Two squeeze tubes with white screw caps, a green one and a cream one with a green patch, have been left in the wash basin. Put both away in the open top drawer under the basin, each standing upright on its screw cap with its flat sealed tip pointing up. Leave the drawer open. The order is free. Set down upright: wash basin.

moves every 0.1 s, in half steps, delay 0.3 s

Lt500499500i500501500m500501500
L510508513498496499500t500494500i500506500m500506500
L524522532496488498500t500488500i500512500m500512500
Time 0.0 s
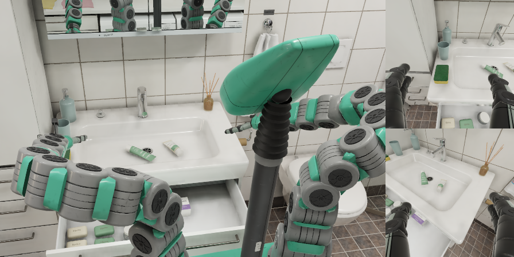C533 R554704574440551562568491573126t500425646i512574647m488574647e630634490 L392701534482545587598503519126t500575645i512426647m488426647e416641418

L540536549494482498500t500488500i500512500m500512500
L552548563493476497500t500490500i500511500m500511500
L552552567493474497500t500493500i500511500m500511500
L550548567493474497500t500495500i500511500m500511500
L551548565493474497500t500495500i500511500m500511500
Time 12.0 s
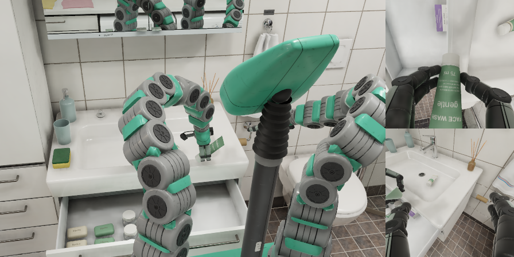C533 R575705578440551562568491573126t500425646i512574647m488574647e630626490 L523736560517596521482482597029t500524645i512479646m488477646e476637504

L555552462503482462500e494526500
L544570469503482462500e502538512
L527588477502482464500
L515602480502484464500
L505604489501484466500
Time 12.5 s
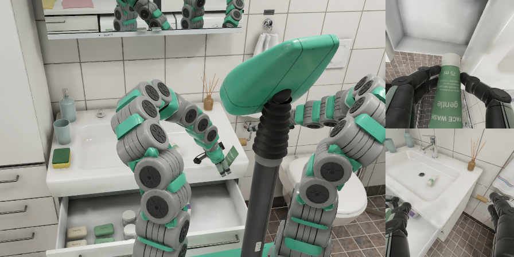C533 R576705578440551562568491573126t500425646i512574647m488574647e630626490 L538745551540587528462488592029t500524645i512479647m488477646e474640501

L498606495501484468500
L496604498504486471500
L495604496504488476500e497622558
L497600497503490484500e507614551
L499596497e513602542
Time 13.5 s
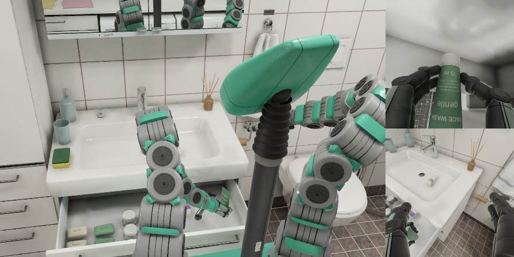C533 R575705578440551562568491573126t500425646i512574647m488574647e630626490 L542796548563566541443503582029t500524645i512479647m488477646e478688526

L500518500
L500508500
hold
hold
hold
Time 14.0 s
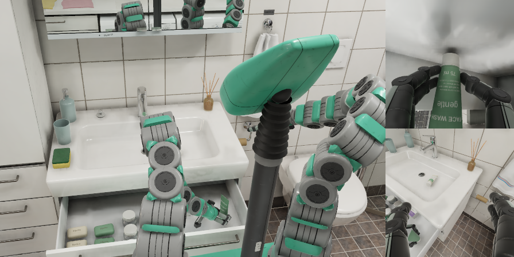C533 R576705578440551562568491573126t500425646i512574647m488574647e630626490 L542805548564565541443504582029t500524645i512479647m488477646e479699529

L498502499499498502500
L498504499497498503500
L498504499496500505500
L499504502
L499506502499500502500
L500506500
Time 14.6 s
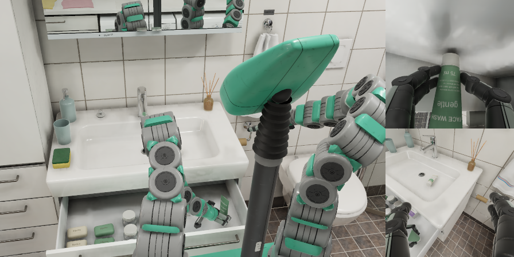C533 R576705578440551562568491573126t500425646i512574647m488574647e630626490 L541805547562567541442504581029t500524645i512479647m488477646e480699529

L500504500
L500504500
L500506500
hold
L500504500
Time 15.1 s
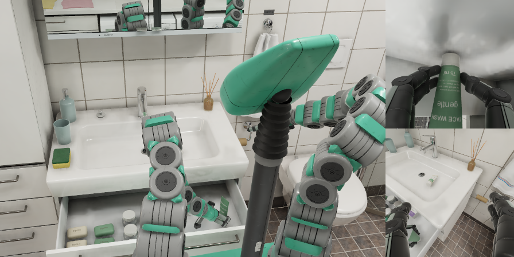C533 R576705578440551562568491573126t500425646i512574647m488574647e630626490 L541807547561568540442504582029t500524645i512479647m488477646e481699529

L500504500
L500504500
L500506500
L500500500
hold
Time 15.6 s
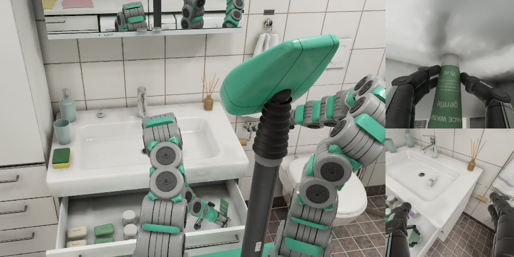C533 R576705578440551562568491573126t500425646i512574647m488574647e630626490 L541808547561568540442504582029t500523645i512479647m488477646e481700530

hold
hold
hold
hold
Lt500483494i500515495m500514496
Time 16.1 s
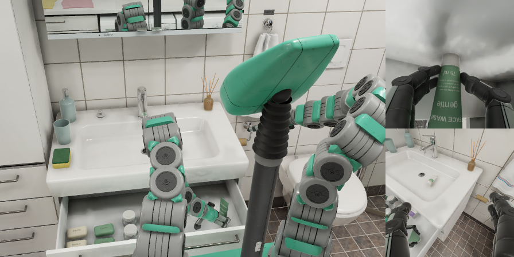C533 R576705578440551562568491573126t500425646i512574647m488574647e630626490 L541808547561568540442504582030t500525645i512478647m488476647e481700530

Lt500493498i500506498m500506499
Lt500501500i500499500m500499500
Lt500501500
Lt500501500i500498500m500498500
Lt500502500i500498500m500498500
Lt500504500i500495500m500496500
Lt500512500i500489500m500490500
Lt500515501i500485500m500486500
Lt500511501m500489500
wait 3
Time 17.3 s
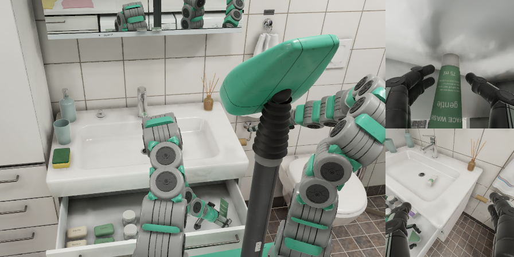C533 R576705578440551562568491573126t500425646i512574647m488574647e630626490 L541808547561568540442504582056t500538645i512465647m488465647e481700530

Lm500499500
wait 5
Le519492501
Le533490503
Le536490502
L500500500e534492501
Le533492499
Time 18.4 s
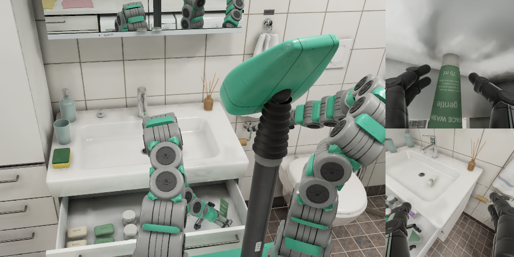C533 R575705578440551562568491573126t500425646i512574647m488574647e630626490 L541808547561568540442504581063t500541646i512460647m488460647e483700530

Le534494497
Le536494496
Lt500503500i500497500m500497500e533494494
L498490499t500507500i500493500m500493500
L497476497
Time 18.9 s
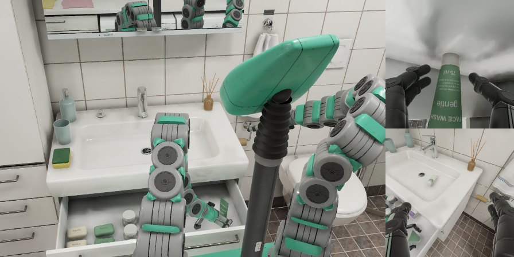C533 R575705578440551562568491573126t500425646i512574647m488574647e630626490 L541808548561568540442504582063t500541646i512460647m488460647e492698530

L495458496e495456485
L492444494e491440479
L488426493e481422473
L486410492e474406465
L487404490500508504500e472396458
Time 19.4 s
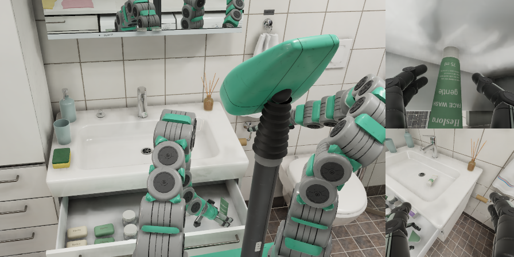C533 R576705578440551562568491573126t500425646i512574647m488574647e630626490 L540803547561568540442504581076t500547646i512454647m488454647e495692528

L486398492503516508500e470390453
L485396494506522511500
L486398492507526514500
L485398494509528515500e481398442
L484400497511530515500e502402440
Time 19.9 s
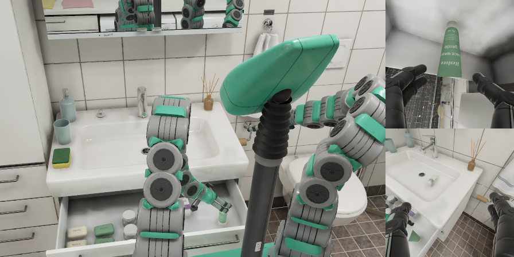C533 R576705578440551562568491573126t500425646i512574647m488574647e630626490 L537778545561570538446501584077t500547646i512454647m488454647e490667517

L480406507512532518500e514412447
L473414519512532518500e538428457
L464430533512530518500e549452477
L458450547510530517500e539476501
L456472557511530515500e517496527
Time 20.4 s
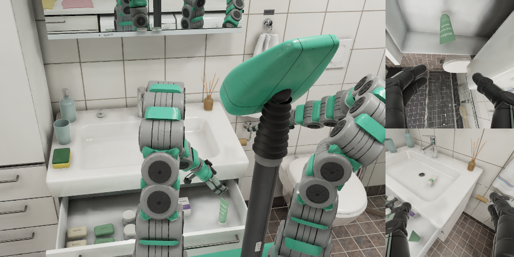C533 R576705578440551562568491573126t500425646i512574647m488574647e630626490 L532751544559575529471486595077t500547646i512454647m488454647e486639501

L455486566513530516500
L456498568513532516500
L455506570513530516500
L457506571513530514500
L456508573513530514500
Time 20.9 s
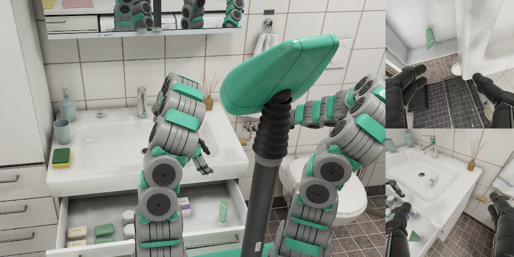C533 R576704578440551562568491573126t500425646i512574647m488574647e630626490 L520739558552583520506473596077t500548646i512454647m488454647e495634505

L456508573513530514500
L456510573513530514500
L455510575513530514500
L454508578515530515500
L451510581515528515500
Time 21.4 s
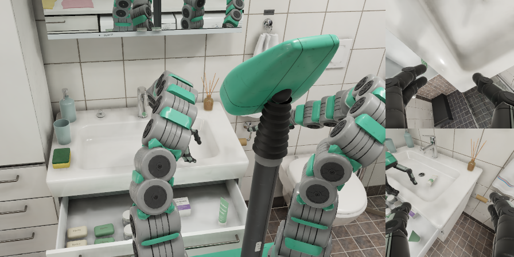C533 R575704578440551562568491573126t500425646i512574647m488574647e630626490 L509740575545588514535468588077t500548646i512454647m488454647e489639517

L449510585515528515500
L452514584513528514500
L455518581512526512500e443554554
L458534580513522510500e452558556
L463552573511520509500e467564558
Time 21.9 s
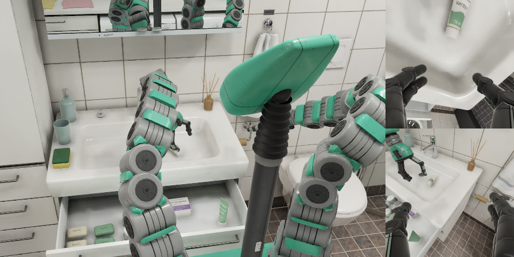C533 R576704578440551562568491573126t500425646i512574647m488574647e630626490 L496743596534593512563468571077t500548646i512454647m488454647e476650531

R500500500 L475558554508514506500e483560545
L489556530505508504500
L498538514
L502516505
R500500500
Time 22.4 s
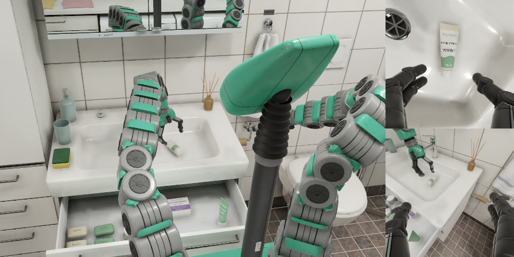C533 R575704578440551562568491573126t500425646i512574647m488574647e630626490 L485752615527595513579470554077t500548646i512454647m488454647e465667546

hold
Lt500499500i500501500m500501500
L507508499t500493500i500506500m500507500
L515518495t500488500i500512500m500512500
L518528493500498500500m500511500
